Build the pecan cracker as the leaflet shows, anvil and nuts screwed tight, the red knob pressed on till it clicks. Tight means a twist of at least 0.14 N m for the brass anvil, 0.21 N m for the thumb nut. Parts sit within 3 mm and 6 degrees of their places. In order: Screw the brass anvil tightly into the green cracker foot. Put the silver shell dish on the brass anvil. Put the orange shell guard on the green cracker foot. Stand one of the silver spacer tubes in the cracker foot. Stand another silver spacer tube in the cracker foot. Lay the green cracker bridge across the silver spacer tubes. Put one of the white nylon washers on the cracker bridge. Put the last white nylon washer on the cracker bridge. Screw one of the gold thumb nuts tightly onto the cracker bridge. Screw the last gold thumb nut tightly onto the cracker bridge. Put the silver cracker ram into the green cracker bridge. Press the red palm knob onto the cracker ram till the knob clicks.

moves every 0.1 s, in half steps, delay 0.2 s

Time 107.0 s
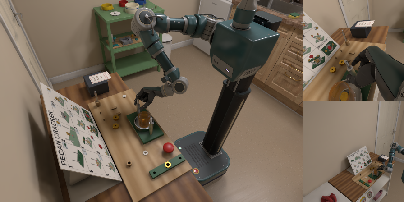C545 R489662405440563450437501577016t515525624i515568625m507544570r490540562l479539556e494581452

R520474512r500500502l500500501
R513482506m500500502l500500501
Rr500500502
hold
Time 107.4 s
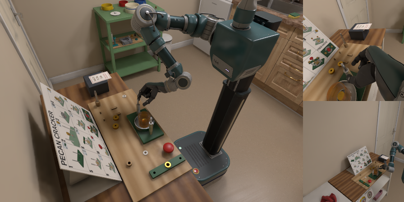C545 R493657408440563450437501577016t515525624i515569625m506544573r491540564l479539558e495577453

hold
R502500498t500499501i500502501
Rt500491502i501511502m499501510
Rt500478502i502520502m498513534
Rt500469499i504527499m498541547
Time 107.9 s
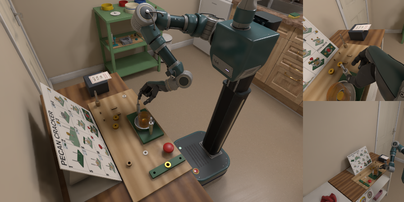C545 R493656408440563450437501577017t515525624i515569626m506544574r491540566l479539559e495577453

Rt500472497i506523498m500554539
Ri506517497m502548517
Rm502527502
Rm501512499
